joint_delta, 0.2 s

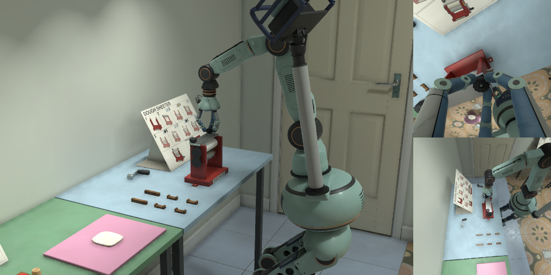R joints 8 1 109 2 59 147, 386 -55 198, -1 0 -100, -91 -41 0, 26, tips 0 -21 146, 18 4 145, -12 19 146. Torso joints 191. Base. Camera -283 1997 835, 30 -91 -30, -95 -31 -1

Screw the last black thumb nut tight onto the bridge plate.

R497499501498500294507t500495500i503503500m495502500 B500500500
